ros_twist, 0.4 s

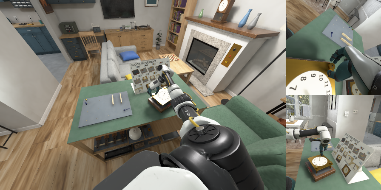R 483 -468 100, 0 0 -100, 39 92 0, 29, tips 15 25 124, 24 69 126, 6 69 125, -10 41 66, -21 39 60. Base. Head -35 46. Camera 57 -53 698, 57 -40 -72, -58 -81 0

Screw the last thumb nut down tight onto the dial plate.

twist: {linear: {x: 0.001, y: 0.000, z: 0.000}, angular: {x: -0.01, y: -0.02, z: -0.08}}
gripper: {position: 0.018}
thumb: {thumb_x: 0.000, thumb_y: -0.002, thumb_z: 0.000}
index: {index_x: -0.001, index_y: -0.020, index_z: 0.000}
middle: {middle_x: 0.000, middle_y: -0.016, middle_z: 0.000}
ring: {ring_x: 0.000, ring_y: 0.000, ring_z: 0.000}
little: {little_x: 0.000, little_y: 0.000, little_z: 0.000}
cmd_vel: {linear: {x: 0.000, y: 0.000}, angular: {z: 0.000}}
head: {pan: 0.00, tilt: 0.00}
